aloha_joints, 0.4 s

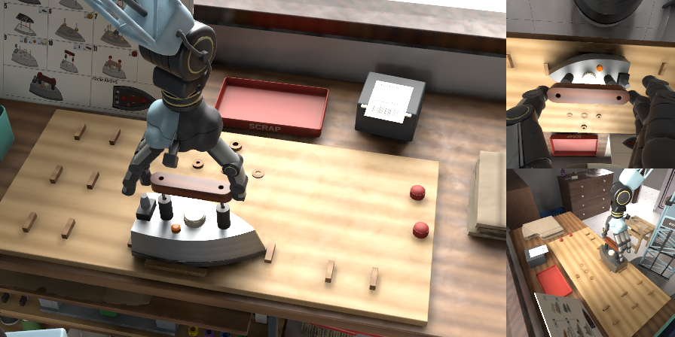R joints 23 23 -12 124 10 34 -115, 498 -277 168, 1 1 -100, 29 96 2, 134, tips 0 -82 176, 30 95 176, 0 75 178, -30 95 176. Torso joints 520. Base. Camera -401 -324 1088, 71 -5 -71, -8 -100 -2
[0.394, 0.397, -0.207, 2.168, 0.169, 0.595, -2.003, 0.88, 0.000, -0.082, 0.176, 0.030, 0.095, 0.176, 0.000, 0.075, 0.178, -0.030, 0.095, 0.176, 0.520, 0.000, 0.000, 0.000]

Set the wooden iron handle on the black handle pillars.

[0.402, 0.435, -0.198, 2.181, 0.190, 0.537, -2.013, 0.78, 0.000, -0.067, 0.180, 0.030, 0.095, 0.176, 0.000, 0.050, 0.181, -0.030, 0.095, 0.176, 0.520, 0.000, 0.000, 0.000]
